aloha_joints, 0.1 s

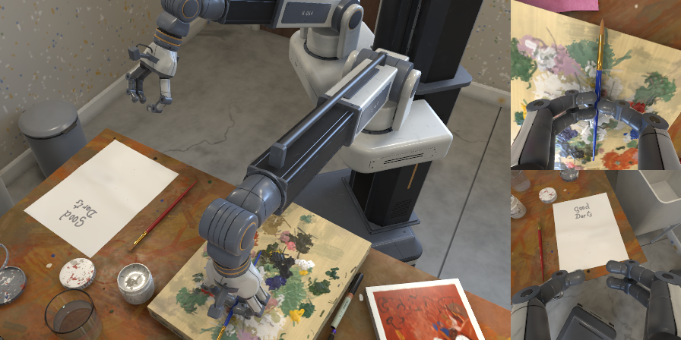R joints -29 112 143 1 -77 88, 631 153 142, 50 29 -82, 51 -86 0, 26, tips 0 -22 129, 12 21 131, -12 21 131. L joints 44 104 266 0 -104 98, 527 635 48, -1 0 -100, 79 -61 0, 1, tips 0 11 130, 12 -7 131, -12 -7 130. Torso joints 521. Camera 586 1023 836, -16 -65 -74, -97 25 -1
[0.771, 1.809, 0.266, -0.004, -1.817, 1.715, 0.01, 0.000, 0.011, 0.130, 0.012, -0.007, 0.131, -0.012, -0.007, 0.130, -0.500, 1.955, 0.143, 0.019, -1.336, 1.540, 0.21, 0.000, -0.022, 0.129, 0.012, 0.021, 0.131, -0.012, 0.021, 0.131, 0.521]

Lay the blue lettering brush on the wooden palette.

[0.772, 1.804, 0.265, -0.004, -1.812, 1.715, 0.00, 0.000, 0.008, 0.127, 0.012, -0.004, 0.129, -0.012, -0.004, 0.129, -0.500, 1.955, 0.143, 0.018, -1.336, 1.540, 0.21, 0.000, -0.022, 0.129, 0.012, 0.021, 0.131, -0.012, 0.021, 0.131, 0.521]
